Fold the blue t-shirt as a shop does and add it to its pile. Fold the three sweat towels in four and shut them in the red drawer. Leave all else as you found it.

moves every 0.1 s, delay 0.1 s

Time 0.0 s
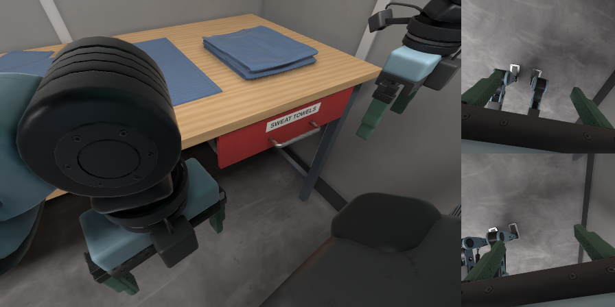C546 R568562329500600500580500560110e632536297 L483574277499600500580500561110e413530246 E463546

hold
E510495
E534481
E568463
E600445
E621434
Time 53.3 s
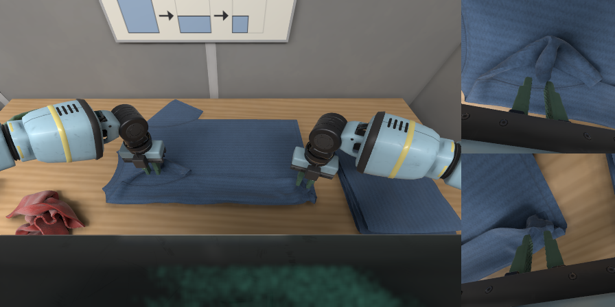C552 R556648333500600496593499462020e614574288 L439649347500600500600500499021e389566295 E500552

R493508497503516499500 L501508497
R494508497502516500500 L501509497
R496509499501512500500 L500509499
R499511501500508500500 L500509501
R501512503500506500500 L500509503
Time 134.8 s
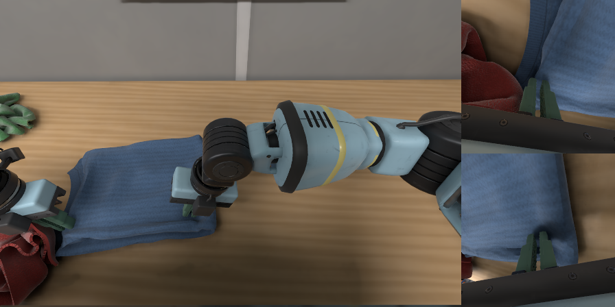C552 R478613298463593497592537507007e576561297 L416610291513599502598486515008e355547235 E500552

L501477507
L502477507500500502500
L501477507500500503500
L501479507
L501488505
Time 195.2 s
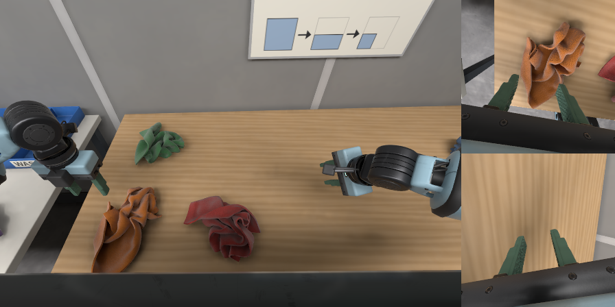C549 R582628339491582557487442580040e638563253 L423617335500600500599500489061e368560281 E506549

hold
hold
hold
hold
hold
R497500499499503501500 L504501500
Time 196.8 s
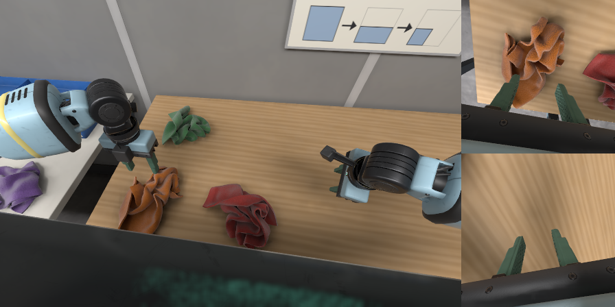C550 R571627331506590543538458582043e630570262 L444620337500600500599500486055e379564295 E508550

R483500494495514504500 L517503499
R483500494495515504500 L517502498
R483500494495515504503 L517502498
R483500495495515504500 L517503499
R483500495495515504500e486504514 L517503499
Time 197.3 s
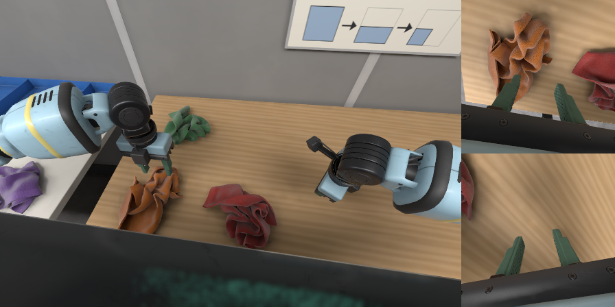C550 R561627327510594531565470570046e622574270 L454622336500600500599500487055e385567300 E508550

R483500494495514504500e486503514 L517503499
R483499494495514504500 L517503499500499500500
R483500494495515504500 L517503498e512502509
R482499494495515504500 L517502498500500499497e512501508
R482500494494514505500 L517503499500500499500e512502507
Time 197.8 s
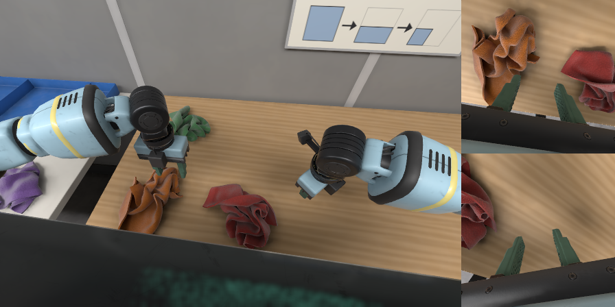C550 R552627324510597521582480553046e615577277 L462623335500600500599500487054e391569305 E508550

R482500494494514505503 L517503499
R482500494495515504500 L517503499
R483499495495515504500 L517503498500499500500
R482499495495515504500 L517503498
R482499494495515504500 L517503498
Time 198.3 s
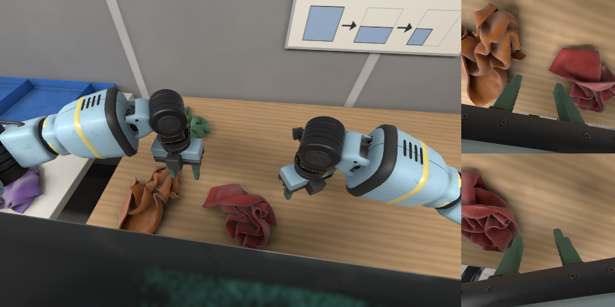C550 R541627321505600508596493527049e607581281 L472625334500600500599500488052e399571308 E508550

R482500494495514504500 L517503499
R482499495495514504500 L517503499
R485500496496512503500e491502505 L513502499
R490500496497508503500e496498504 L509502499
R495499498 L505501500
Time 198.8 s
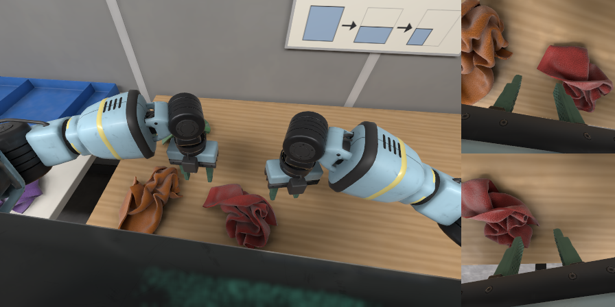C550 R534626319500600500600500507049e601583283 L480626334500600500599500488052e406573311 E508550

L502500500
R500500500500500500500
hold
L500500500500500500497
R500502501501499501500 L500502499501503501500
R500504500502498503497 L500504499503506501496
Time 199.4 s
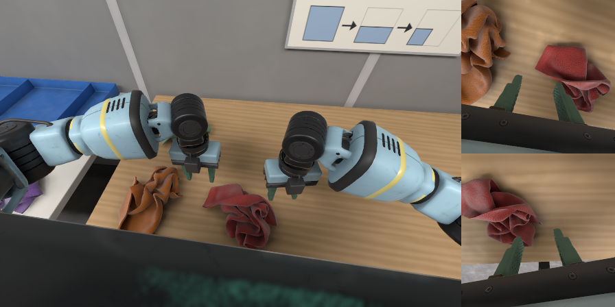C550 R533627319499600501600501507048e602583283 L480627333500600501599501485047e406573311 E508550

R501507500503496505500 L501507498505511501500
R501509500504494506500 L501509497507514502500
R501510500504494506500 L502509497508515502500
R501509500504494506496 L502509498507515502496
R501509499504494507500 L501510498507515502500
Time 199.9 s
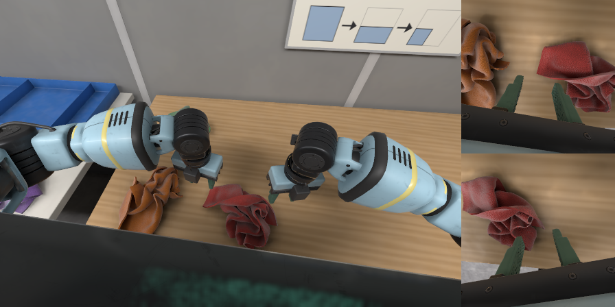C550 R534631319489599506598510517042e607586278 L480631332498599513593506463043e406574311 E508550

R500509500504494507500 L501510497507515501500
R501509500504494506500 L502509497507515501500
R501509500504494506496 L502509498507515502496e498499500
R501509500504494507500 L502509498508515502500
R501509500504494507500 L502508497508515502500
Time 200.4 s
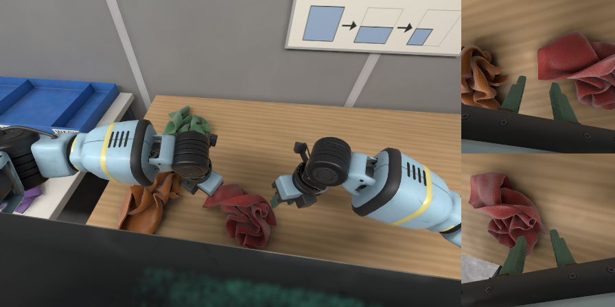C550 R534636319476596512594520529038e613588271 L481636331501596527578516440039e405575310 E508550

R501509499504494506500 L502509497507515502500
R500509499504494506496 L503509497507515502496
R500509500504494507500 L503509497507515502500
R501509500504494507500 L502509497507516502500
R501509499504494507500 L502509497507516501500
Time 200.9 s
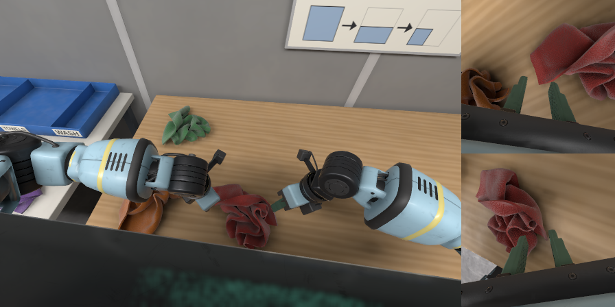C550 R535641318462591515586529541034e617590264 L483641329506592538558528423035e403577308 E508550

R501508499504494506495 L503509497507515501496
R501508499504494506500 L503509496507514502500
R501508500504494507500 L503509497508515502500e498499499
R501509500504494507500 L503509497508515502500
R501508500504494506496 L503508497507515502496
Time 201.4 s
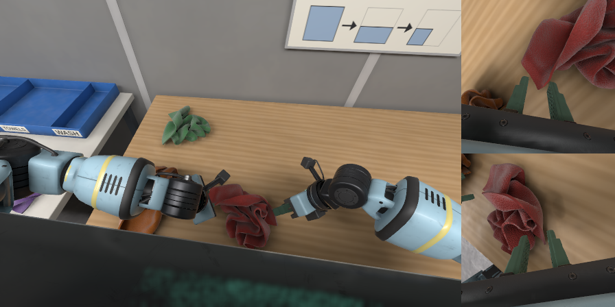C550 R535646318450585517577535554029e620591258 L484646328516586548533541415031e402577307 E508550

R501509499504495506500 L503509496507515502500
R501508499504495506500 L503509496507515501500
R501507499503495505500 L502507496505512501500
R501505500503496504500 L501505498504508501500
R500502500 L501502500502504500500
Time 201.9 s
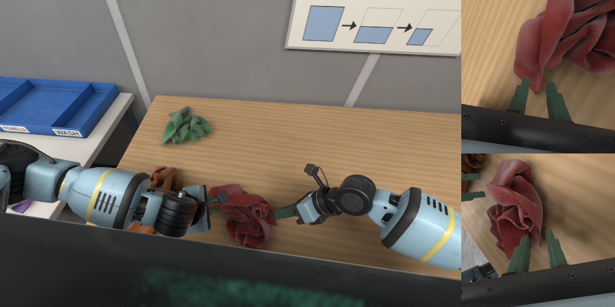C550 R536650318440578517568538563025e622593254 L486650326525581552511551415027e400579306 E508550

L500501500
L500500500500500500500
hold
R500501500500500500495 L500500500500500500497
R499503499 L498502501
R498506497499500500497 L496505502500500500495
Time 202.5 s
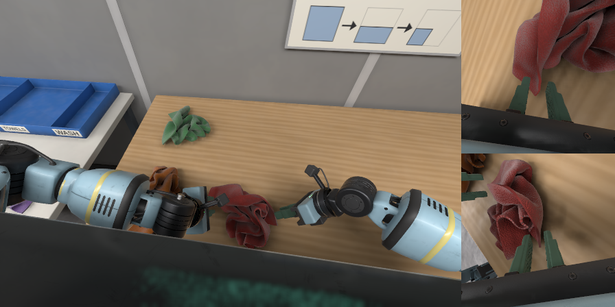C550 R535650318440578517567538563020e622593254 L485650326526581552511552415024e399579306 E508550

R497508496 L496507502
R497508497500500500500 L497507502
R496508500 L499507503
R495508501 L501507504
R494508502 L502508505
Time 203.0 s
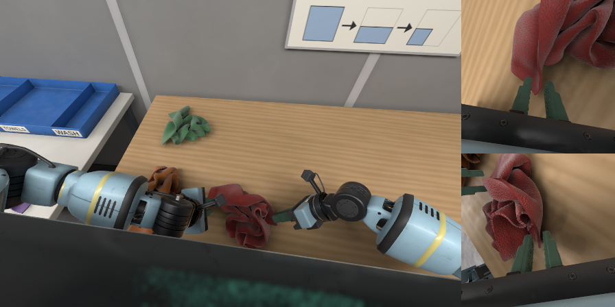C550 R533655317440578517567539563017e620595254 L484654328526581552510551415022e399580305 E508550

R494507502 L502507505
R496504501 L502504503
R499502500500500500494 L501501501500500500493
R500501500 L500501500
R499501500500500500495 L500502500500500500491
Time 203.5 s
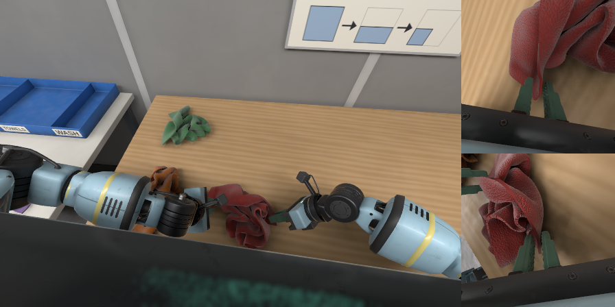C550 R532657317440578517567539563011e618597255 L485656329526581552510551415015e400581305 E508550

R499502500 L501502501
R499502500500500500495e500498502 L501502501500500500495
R499502500 L500502501
R499501501 L500502501
hold
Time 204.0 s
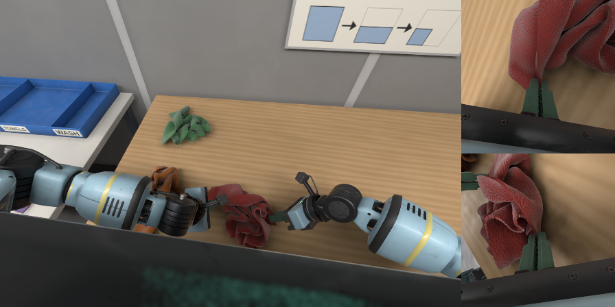C550 R531658317440578517567539563003e618597255 L485657330526581552510552415003e401581305 E508550

hold
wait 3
R500497501502499498500 L500499500500501500500
R501495501505497497500 L500496501499502501500
R501492501507494495500 L500492501499503501500e498489505
R502490501509492493500 L499489501499504501500
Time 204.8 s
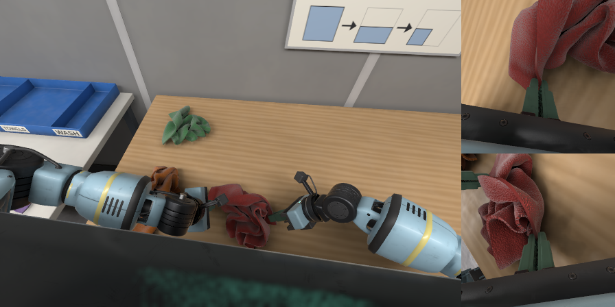C550 R531656318442579519566533567003e618596256 L485656330526582551508551414003e400579306 E508550

R502489502510492492500 L499488501498505501500
R502489502510492492500 L500488501498505501500
R501489502510492492500 L500488502498505501500
R501489501510491492500 L499488501498505501500
R501488502510491492500 L499488501499504500500
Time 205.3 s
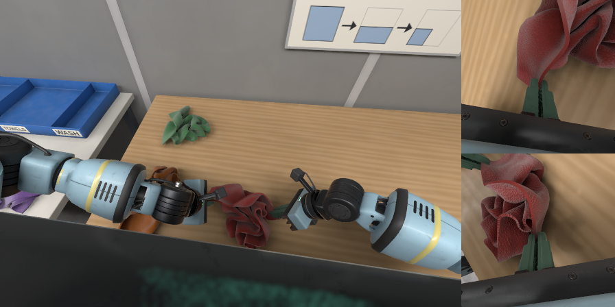C550 R532650318450583525558511581003e620592258 L485649331529584546500548413003e398572308 E508550

R502488502510492492500 L499489501499504501500
R502489502510492492500 L500488501498505501500
R502489502510492492500 L500488501498505501500
R501488502510492492500 L499488501498505501500
R501489502510492492500 L499488501499505501500
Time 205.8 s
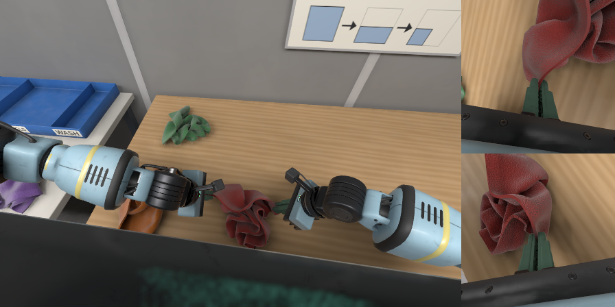C550 R533644320458585533545487589003e621590260 L485643331532585541492546412003e396566308 E508550

R502488502510491492500 L499488502499504501500
R502488502510491492500 L499488502498504501500
R502487503510492492500 L500487502498505501500e499484503
R502485504509492492500 L500486502498505501500e499483503
R504481506507494493500 L500482504e499484502
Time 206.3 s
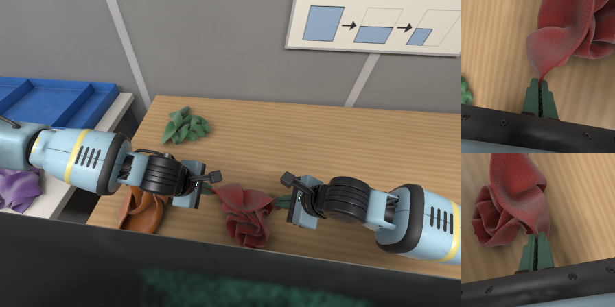C550 R534637321465583543527465590003e622586262 L484636332534587536483543411003e395558309 E508550

R506477509505495493500 L500477506e498483502
R507472512502497494500 L501472508500498500500
R509469514500498494500 L501469510500497501500
R510466516499498494500e501475515 L501465512500497500500
R510466517499499495500e500475515 L501465512499497500500
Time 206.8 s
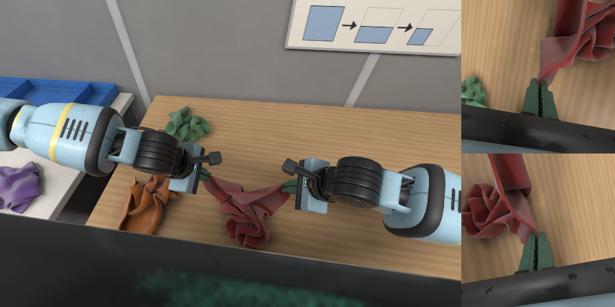C550 R538622327472585545515457589003e622577268 L485621336532588536484542411003e394548310 E508550

R510465517499499495500 L502465512500496500500
R510465516499499495500 L502466512500496500500
R510463516500499496500 L503463513
R508463515500499497500 L502463514500499500500
R507463515 L503463514
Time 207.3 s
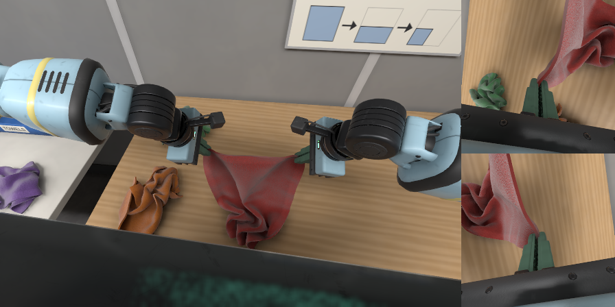C550 R543603336478587544510458590003e622565275 L486602342531587537489542410003e394538310 E508550

R506463514 L504463514e505478500
R507463514 L504462514
R507464513 L504463514
R505470511 L503470511
R504479508 L502479509
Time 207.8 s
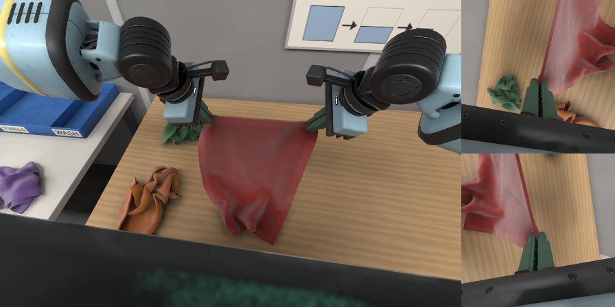C550 R547583343479588543510458590003e620556279 L488582350531587537489542410003e397528309 E508550

R502489504 L500490505
hold
L500500500
hold
hold
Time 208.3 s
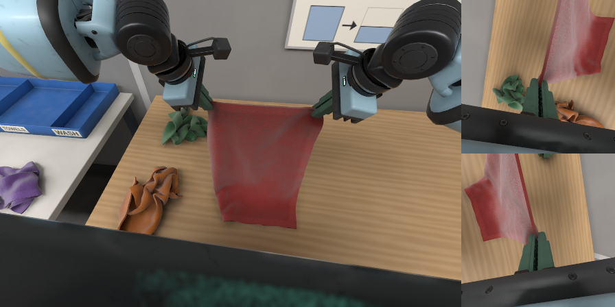C550 R547578344479588543510458590003e620554279 L488578351531587537490542410003e397527310 E508550

hold
hold
hold
hold
hold
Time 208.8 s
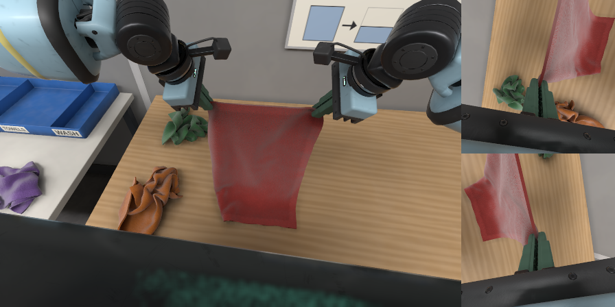C550 R547579344479588543510458590003e620554279 L488578351531587537490542410003e397527310 E508550

hold
hold
hold
hold
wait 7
R501492501501501498500 L500492501501498503500
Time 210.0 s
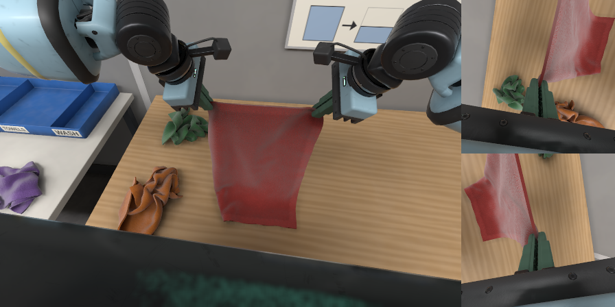C550 R548579344479588543510458590003e620554279 L488578351531587537490542410003e397527310 E508550

R502484501501502496500 L501484502502496507500
R503474502501503494500e493479507 L502474502503495510500
R503468502502503493500 L503468502504494512500
R503464502502504492500 L503464503504493514500
R503466502502504492500 L503466503504492514500e533469500
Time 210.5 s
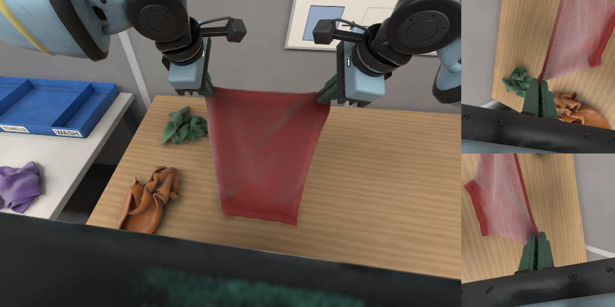C550 R549566346489588547510454588003e616544284 L489566353513589544490546412003e409516311 E508550

R503465503502504492500 L504464503505492514500e533469497
R503465503502504492500 L503465502505493513500e532472495
R502471502502503494500 L503471501504495511500
R501480501502502495500e494480501 L502480501502496508500
R501490501e498486499 L501490501
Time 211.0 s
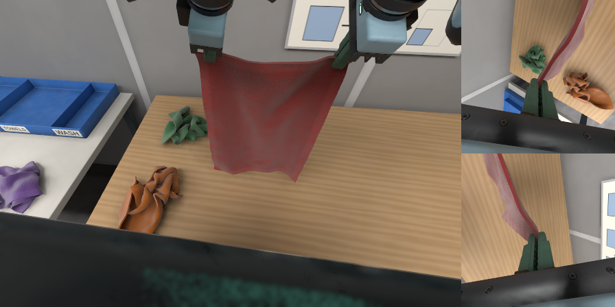C550 R550549347504587549510451586003e610532287 L491549354487585551490550414003e424503309 E508550

L500496501501499501500
hold
R499499500
hold
hold
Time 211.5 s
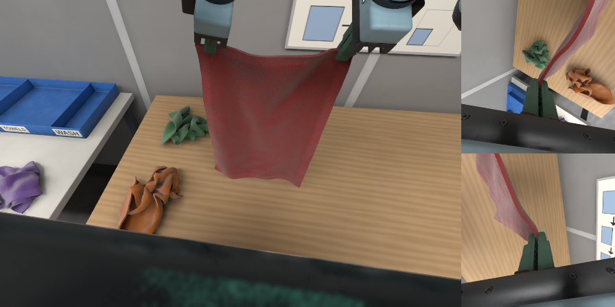C550 R550547347506587550510450586003e610530287 L491547354484585551490550414003e424502309 E508550

hold
hold
hold
hold
hold
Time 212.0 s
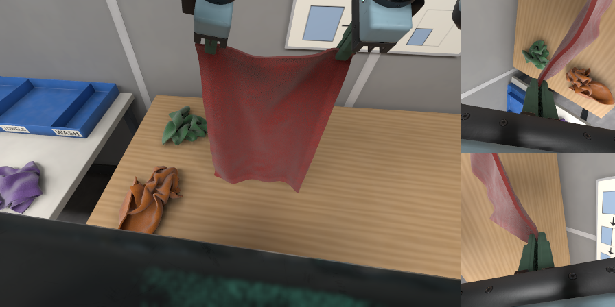C550 R550547347506587550510450586003e610530287 L491547354485585551490550414003e424502309 E508550

hold
hold
hold
hold
hold
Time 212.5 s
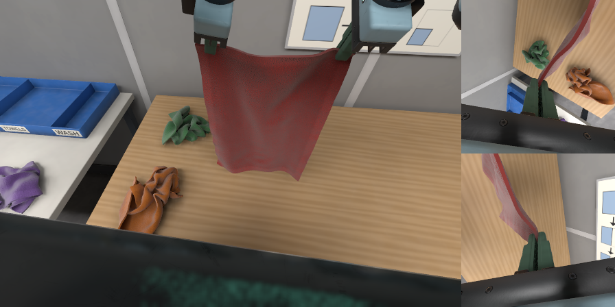C550 R550547347506587550510450586003e610530287 L491547354485585551490550414003e424502309 E508550

hold
hold
hold
hold
hold
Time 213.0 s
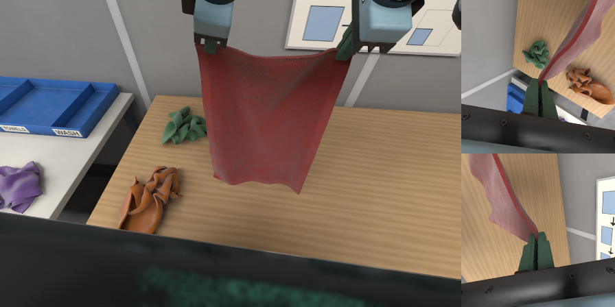C550 R550547347506587550510450586003e610530287 L491547354485585551490550414003e424502309 E508550

hold
hold
hold
hold
hold
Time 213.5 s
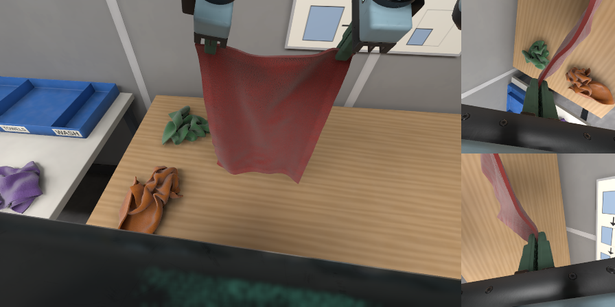C550 R550547347506587550510450586003e610530287 L491547354485585551490550414003e424502309 E508550

hold
hold
hold
hold
hold
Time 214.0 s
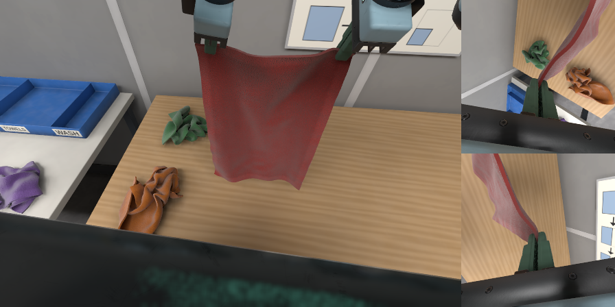C550 R550547347506587550510450586003e610530287 L491547354485585551490550414003e424502309 E508550

hold
hold
hold
hold
hold
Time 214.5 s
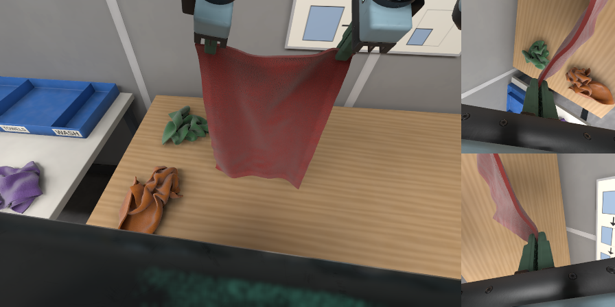C550 R550547347506587550510450586003e610530287 L491547354485585551490550414003e424502309 E508550

hold
hold
hold
hold
hold
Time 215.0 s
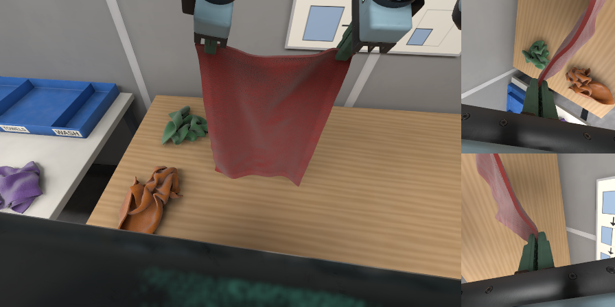C550 R550547347506587550510450586003e610530287 L491547354485585551490550414003e424502309 E508550

hold
B500499500
B500496500
B500493500
B500490501
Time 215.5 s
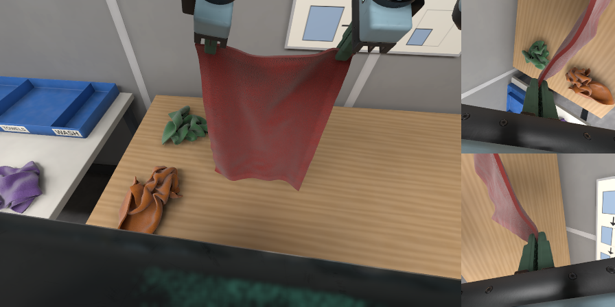C550 R550547347506587550510450586003e611530286 L491547354485585551491550414003e425502309 E508550

B500487501
B499484501
B499481500
R501500499 B499478501
B500476501
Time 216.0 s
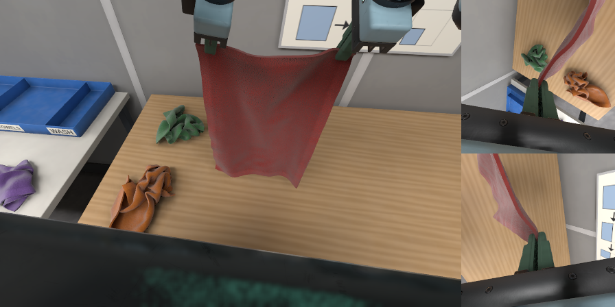C550 R550547347506587550510450586003e611530286 L491547354485585551491550414003e426502309 E508550

B500473501
B499471501
B499469501
B499467501
B499466501
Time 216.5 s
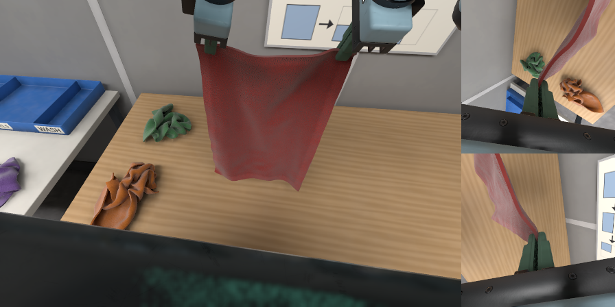C550 R550547347506587550510450586003e612531286 L491547354485585551490550414003e426502309 E508550

B499465502
B499463502
B499462502
B499461501
B499461501
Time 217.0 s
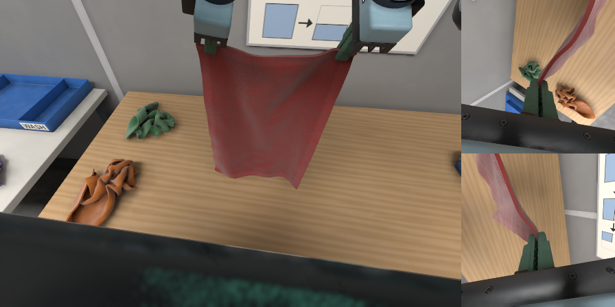C550 R550548347506587550510450586003e612531286 L491547354485585551490550414003e426502308 E508550

B499461502
B499461502
B499461502
B499461501
B499462501
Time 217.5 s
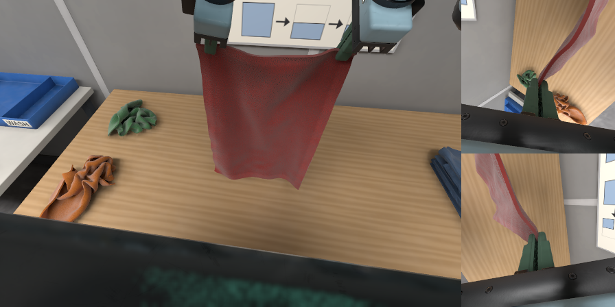C550 R550547347506587550510450586003e612531286 L491547354485585551490550414003e426502308 E508550

B499463501
B499464502
B499465502
B499467501
B499469501
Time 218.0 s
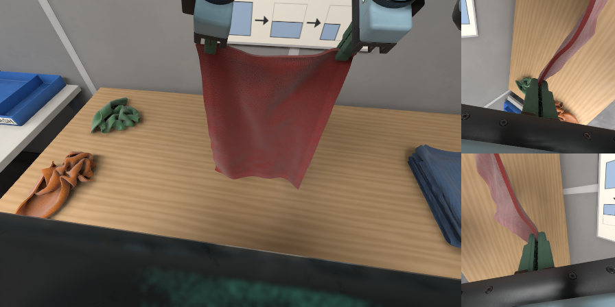C550 R550548347506587550510450586003e612531286 L491547354485585551490550414003e426502309 E508550

B499471501
B499473501
B500476501
B500479501
B499481501
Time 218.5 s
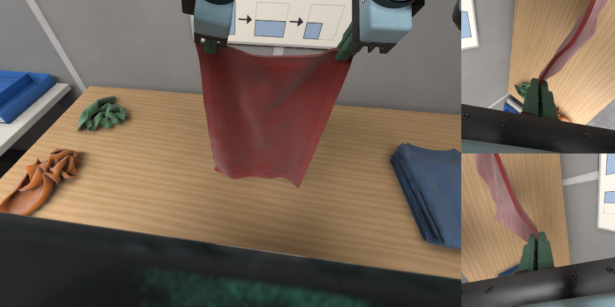C550 R550547347506587550510450586003e611531287 L491547354484585551490550414003e425502309 E508550

B499483501
B500486501
B500490500
B500493500
B500496500
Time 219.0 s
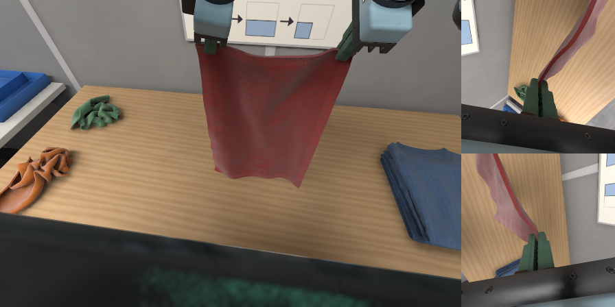C550 R550548347506587550510450586003e610531287 L491547354484585551490550414003e424502309 E508550

hold
hold
hold
hold
hold
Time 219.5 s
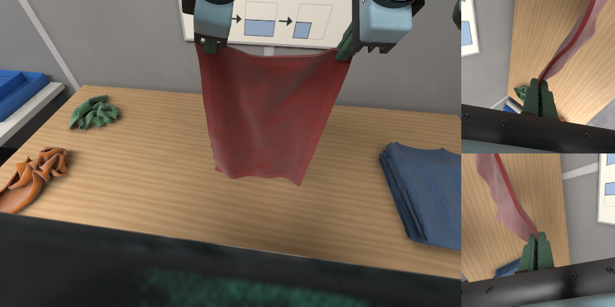C550 R550547347506587550510450586003e610531287 L491547354485585551490550414003e424502309 E508550

hold
hold
hold
hold
hold
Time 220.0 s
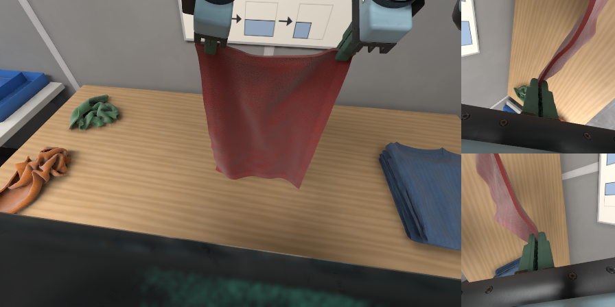C550 R550547347506587550510450586003e610531287 L491547354485585551490550414003e424502309 E508550

hold
hold
R500501494 L500501494
R500501486e506494494 L499502487
R500502478e510489490 L499502480500501500500
